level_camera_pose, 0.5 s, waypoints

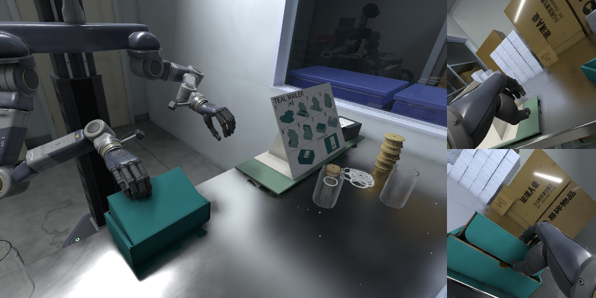R -197 426 509, 41 80 -45, 54 -61 -58, 47, tips 16 17 124, 21 79 125, 4 79 125, -13 77 121, -28 77 110. L 13 374 776, 44 79 -43, -57 61 55, 31, tips 15 -24 124, 21 -69 125, 4 -70 125, -13 -70 121, -28 -72 109. Base. Camera 1275, 2 49 87, 100 -5 0
R451607377541580455554439442047t500500500i500500500m500500500r500500500l500500500 L503594444544579457443561555031t500500500i500500500m500500500r500500500l500500500 B500500500

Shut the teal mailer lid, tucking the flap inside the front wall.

R451607377542579456554439442031t500506499i500494499m500496499r500499500l500498500 L504594444545579458443561554030t500499500
